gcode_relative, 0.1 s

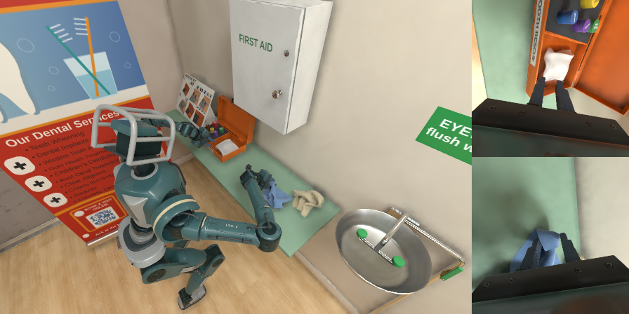R 546 -178 42, 70 0 -71, 71 1 70, 39. L 441 230 107, 64 0 -77, 77 1 64, 22. Base. Camera -4 -684 935, 41 60 -69, 81 -59 -4

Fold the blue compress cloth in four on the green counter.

T1 G91 G1 X1.3 Y-0.6 Z0.5
